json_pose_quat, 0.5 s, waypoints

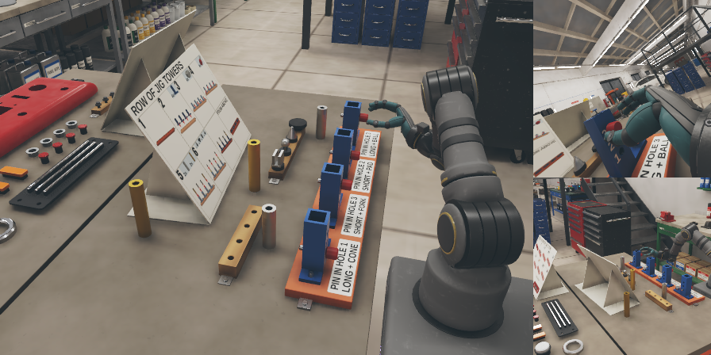R 262 -512 996, 100 0 -5, 2 -94 35, 44, tips 12 12 104, 18 68 105, 3 68 105. Base. Camera 220 636 1521, 23 -81 -54, -96 -27 0
{"arm": {"position": [0.262, -0.512, 0.996], "rotation": [0.120, 0.712, 0.129, 0.680], "gripper": 0.044, "thumb": [0.012, 0.012, 0.104], "index": [0.018, 0.068, 0.105], "middle": [0.003, 0.068, 0.105]}, "base": [0.000, 0.000, 0.000]}

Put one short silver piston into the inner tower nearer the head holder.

{"arm": {"position": [0.288, -0.523, 1.048], "rotation": [0.087, 0.846, 0.184, 0.493], "gripper": 0.054, "thumb": [0.012, 0.006, 0.104], "index": [0.018, 0.072, 0.105], "middle": [0.004, 0.072, 0.105]}}
